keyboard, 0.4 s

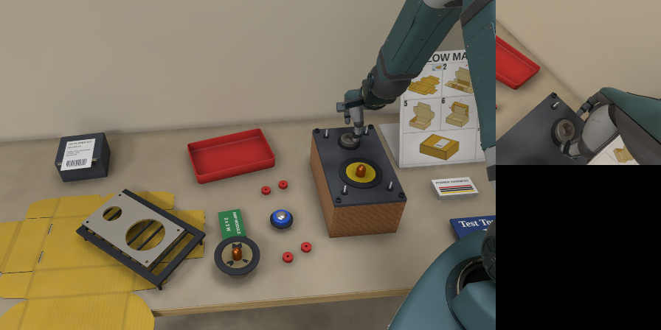R 230 672 821, 0 100 -1, -9 1 100, 36, tips 15 12 124, 15 82 125, 6 44 74. Base. Camera 839, -2 69 72, 100 3 0

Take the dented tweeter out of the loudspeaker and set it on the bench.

> f2 w2
